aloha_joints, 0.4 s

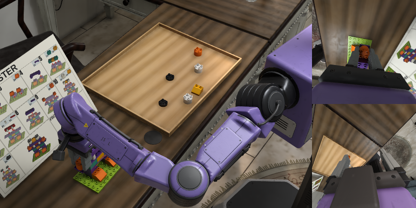R joints 135 30 46 60 91 118 -172, 593 -304 301, 0 0 -100, -52 -85 0, 94. L joints 145 106 48 92 -58 -128 -40, 371 619 90, 1 1 -100, 97 25 1, 30. Torso joints 640. Camera -311 977 1069, 51 -49 -71, -69 -73 0
[2.537, 1.847, 0.842, 1.598, -1.005, -2.233, -0.707, 0.32, 2.348, 0.528, 0.801, 1.039, 1.582, 2.058, -3.001, 1.00, 0.640]

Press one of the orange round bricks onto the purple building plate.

[2.532, 1.842, 0.846, 1.596, -0.992, -2.241, -0.700, 0.48, 2.349, 0.527, 0.800, 1.038, 1.582, 2.059, -3.002, 1.00, 0.640]
